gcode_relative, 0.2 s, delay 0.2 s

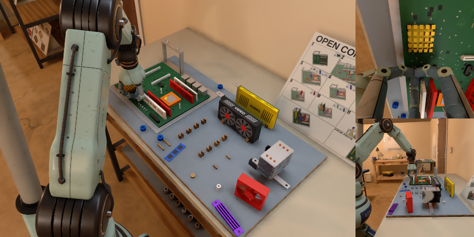R 330 395 30, 1 1 -100, 86 -50 0, 0, tips 0 -7 133, 6 3 133, -7 3 133. Base. Camera -29 -344 726, 42 56 -71, 78 -63 -4

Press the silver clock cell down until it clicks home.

G91 G1 X0.0 Y0.1 Z-3.3 A0.0 B0.0 C0.0 S22.1
M100 (thumb) 0.0 7.8 -8.8
M100 (index) -9.4 -5.6 -14.1
M100 (middle) 9.0 -5.3 -13.6
